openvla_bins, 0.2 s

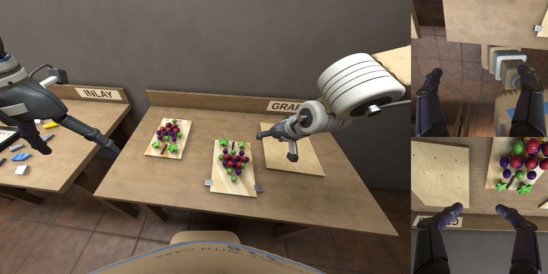R 241 6 503, 4 20 98, -100 -8 6, 56, tips 0 -37 146, 0 36 147. L -272 26 294, 0 67 75, 100 -1 0, 126, tips 0 75 146, 0 -74 147. Base. Camera 557, 0 -66 -75

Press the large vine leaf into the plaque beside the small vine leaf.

152 137 118 128 128 128 120 128 127 128 128 129 128 129 128 128 128 128 128 255 128 128 128 128 128 128 128 128 128
